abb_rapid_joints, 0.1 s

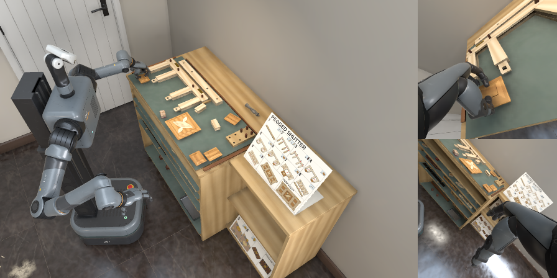R joints -21 56 46 125 97 -94 -34, 372 -449 1005, 1 -1 -100, 70 72 0, 96, tips 17 -13 122, 29 106 123, 6 107 125, -18 107 121. L joints -44 34 36 130 35 -68 30, 279 584 867, -2 -1 -100, -76 -65 2, 11, tips 17 -27 108, 25 -64 109, 6 -45 63, -14 -43 57. Torso joints 627. Base. Camera 678 -1182 2294, 1 65 -76, 100 -2 0
T_ROB_R: MoveAbsJ [-21.0,55.7,46.4,124.8,96.9,-94.4,-33.8], vmax, fine, tool0;
T_ROB_R: g_MoveTo 96.0;
T_ROB_R: Set_thumb [16.9,-12.8,121.9];
T_ROB_R: Set_index [29.1,106.1,123.5];
T_ROB_R: Set_middle [5.6,107.1,124.6];
T_ROB_R: Set_ring [-18.0,106.9,121.0];
T_ROB_L: MoveAbsJ [-44.4,33.7,36.3,130.2,34.8,-68.4,30.0], vmax, fine, tool0;
T_ROB_L: g_MoveTo 11.0;
T_ROB_L: Set_thumb [17.0,-26.9,108.0];
T_ROB_L: Set_index [25.5,-63.7,109.1];
T_ROB_L: Set_middle [5.6,-45.0,63.3];
T_ROB_L: Set_ring [-13.6,-43.2,57.2];
Set_torso [627.3];
Set_base [0.0,0.0,0.0];

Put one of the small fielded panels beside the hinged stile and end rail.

T_ROB_R: Set_thumb [16.8,-12.7,121.9];
T_ROB_R: Set_index [29.1,105.9,123.5];
T_ROB_R: Set_middle [5.6,107.0,124.6];
T_ROB_R: Set_ring [-18.0,106.8,121.1];
T_ROB_L: MoveAbsJ [-43.8,33.9,35.6,129.2,34.3,-67.9,30.0], vmax, fine, tool0;
T_ROB_L: g_MoveTo 0.0;
T_ROB_L: Set_thumb [18.1,-33.0,105.5];
T_ROB_L: Set_index [25.5,-56.0,105.3];
T_ROB_L: Set_middle [5.6,-45.0,63.2];
T_ROB_L: Set_ring [-13.3,-42.4,57.6];
